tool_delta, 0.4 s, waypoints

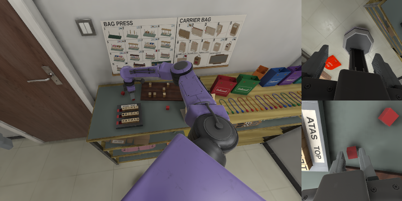R -139 634 559, 0 100 0, -35 0 94, 31. L -394 285 57, 0 100 0, 69 0 72, 94. Head -46 51. Camera 691, 0 78 63, 100 0 0

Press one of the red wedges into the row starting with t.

R500499522500500500500 L500500500500500500500
